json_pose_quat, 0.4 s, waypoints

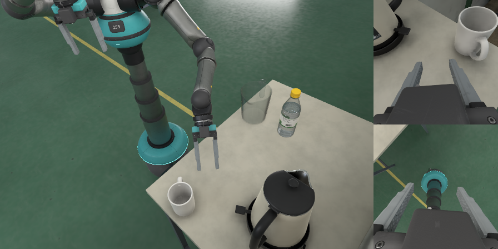R 401 19 440, 0 0 -100, 0 -100 0, 80. L 612 348 82, 76 4 -64, 5 -100 1, 49. Camera 1058 381 800, -66 -11 -74, -3 99 -13
{"right": {"position": [0.401, 0.019, 0.440], "rotation": [0.000, 1.000, -0.001, 0.000], "gripper": 0.080}, "left": {"position": [0.612, 0.348, 0.082], "rotation": [0.008, -0.906, -0.025, -0.422], "gripper": 0.049}}

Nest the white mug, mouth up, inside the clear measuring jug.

{"right": {"position": [0.400, 0.019, 0.440]}, "left": {"position": [0.612, 0.262, 0.070], "rotation": [0.016, -0.904, -0.051, -0.423], "gripper": 0.038}}
